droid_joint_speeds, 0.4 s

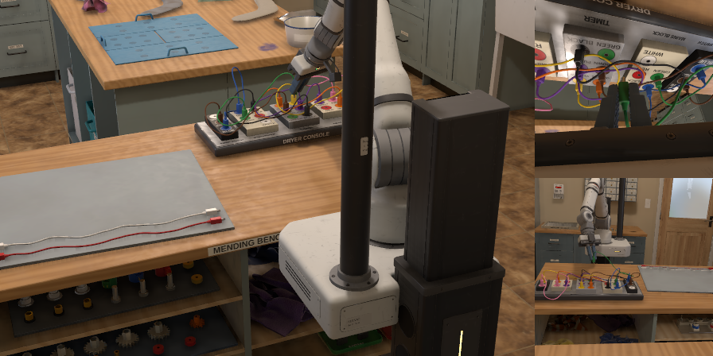R joints 12 38 92 44 27 -69, 749 -75 161, 53 21 -82, -36 93 1, 11. Torso joints 544. Base. Camera -1238 728 937, 85 -30 -44, -35 -94 -2

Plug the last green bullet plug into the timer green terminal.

[0.02, 0.29, -0.25, 0.07, -0.02, -0.10, 1.00, 0.000, 0.000, 0.000, 0.000]
